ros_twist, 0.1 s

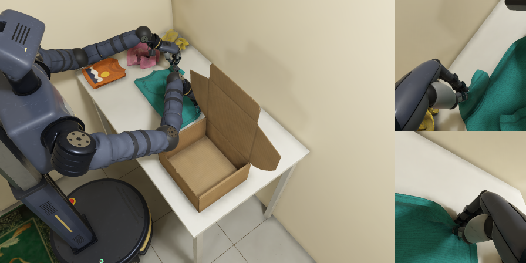R 650 -16 798, -1 -2 -100, 91 -40 0, 0, tips 14 36 125, 18 52 126, 3 49 126, -13 47 122, -28 49 109. L 671 222 869, 10 -3 -99, -91 40 -11, 0, tips 15 -41 125, 23 -52 126, 8 -51 126, -13 -47 121, -27 -49 109. Base. Camera 79 -804 1933, 34 48 -81, 81 -58 0

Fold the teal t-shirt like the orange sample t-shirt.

right_twist: {linear: {x: -0.018, y: 0.002, z: 0.028}, angular: {x: -0.04, y: -0.05, z: 0.04}}
right_gripper: {position: 0.000}
right_thumb: {thumb_x: 0.000, thumb_y: 0.000, thumb_z: 0.000}
right_index: {index_x: 0.000, index_y: 0.000, index_z: 0.000}
right_middle: {middle_x: 0.000, middle_y: 0.000, middle_z: 0.000}
right_ring: {ring_x: 0.000, ring_y: 0.000, ring_z: 0.000}
right_little: {little_x: 0.000, little_y: 0.000, little_z: 0.000}
left_twist: {linear: {x: -0.115, y: 0.001, z: 0.023}, angular: {x: -0.06, y: -0.18, z: 0.10}}
left_gripper: {position: 0.000}
left_thumb: {thumb_x: 0.000, thumb_y: 0.000, thumb_z: 0.000}
left_index: {index_x: 0.000, index_y: 0.000, index_z: 0.000}
left_middle: {middle_x: 0.000, middle_y: 0.000, middle_z: 0.000}
left_ring: {ring_x: 0.000, ring_y: 0.000, ring_z: 0.000}
left_little: {little_x: 0.000, little_y: 0.000, little_z: 0.000}
cmd_vel: {linear: {x: 0.000, y: 0.000}, angular: {z: 0.00}}
